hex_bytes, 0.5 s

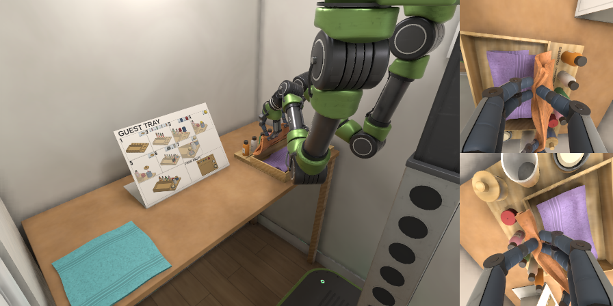R 260 535 1213, -5 100 6, 45 7 -89, 0, tips 0 -5 141, 12 12 145, -12 11 145. L 162 539 1094, -7 100 7, -69 -9 72, 2, tips 0 8 142, 12 -12 146, -12 -11 145. Base. Camera 677, -1 50 87, 100 2 0

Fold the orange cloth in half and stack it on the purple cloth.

86B95F90F85F7CE801FFF8008008008008008008008008007FC6C09027A67FF801FFF800800800800800800800800800800800800
